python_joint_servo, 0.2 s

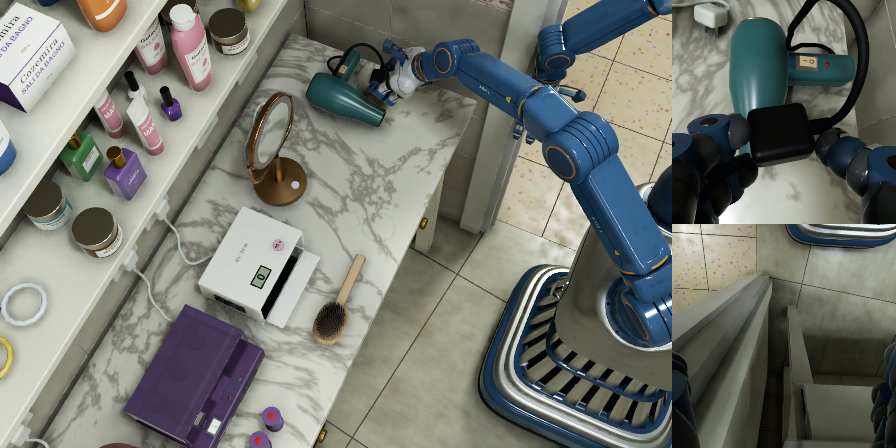R joints 13 19 10 124 -36 43 -65, 386 -227 35, 0 0 -100, 0 100 0, 115, tips 0 -72 116, 15 70 117, -15 70 117. L joints -39 59 -21 60 -26 34 138, 690 -95 149, 66 -6 -74, 4 -99 11, 37, tips 0 31 116, 15 -29 117, -16 -28 117. Torso joints 49. Camera 306 847 1577, 21 -37 -90, -90 -43 -3
right.servo_j([0.229, 0.326, 0.183, 2.159, -0.626, 0.744, -1.143])
right.gripper.move(0.115)
right.move_thumb(0.000, -0.072, 0.116)
right.move_index(0.015, 0.070, 0.117)
right.move_middle(-0.015, 0.070, 0.117)
left.servo_j([-0.679, 1.037, -0.365, 1.054, -0.450, 0.593, 2.406])
left.gripper.move(0.037)
left.move_thumb(0.000, 0.031, 0.116)
left.move_index(0.015, -0.029, 0.117)
left.move_middle(-0.016, -0.028, 0.117)
torso.move(0.049)

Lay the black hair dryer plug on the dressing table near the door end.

left.servo_j([-0.590, 1.002, -0.207, 1.065, -0.375, 0.616, 2.257])
left.gripper.move(0.022)
left.move_thumb(0.000, 0.013, 0.108)
left.move_index(0.015, -0.016, 0.112)
left.move_middle(-0.015, -0.016, 0.112)
